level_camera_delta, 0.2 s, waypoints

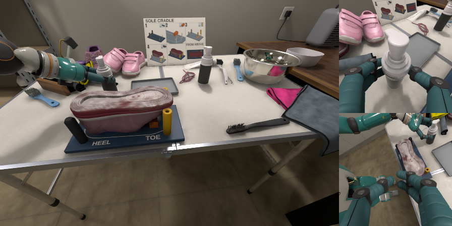R 36 -24 227, -61 78 -15, 14 29 95, 4, tips 0 -11 145, 12 10 147, -12 10 147. L -220 209 421, 47 55 70, 83 -1 -55, 32, tips 0 25 145, 12 -23 146, -12 -25 146. Base. Head -6 41. Camera 293, 0 66 75, 100 0 0

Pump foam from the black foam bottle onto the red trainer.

R500500500500500500499t500501499i500500500m500500500 L500494500500500500483t500479492i500516495m500518495
